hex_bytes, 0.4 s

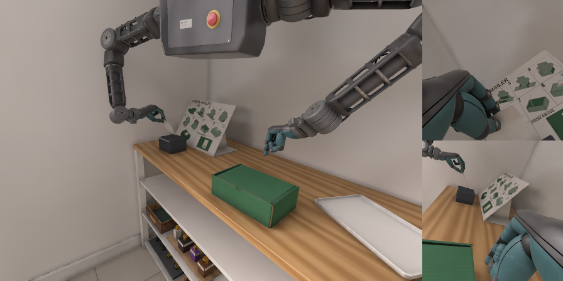R 205 247 689, -32 94 16, -28 -25 93, 0, tips 21 44 80, 17 48 125, 7 44 74, -10 41 66. L -254 223 1094, 55 64 53, -46 77 -45, 0, tips 15 -42 123, 24 -52 125, 6 -52 124, -10 -42 56. Base. Camera 1185, 1 29 96, 100 -3 0

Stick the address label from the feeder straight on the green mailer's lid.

800800800800800800FFF80080080080080080080080080080080080080172E74F800800800FFF800800800800800800800800800800800800800800800
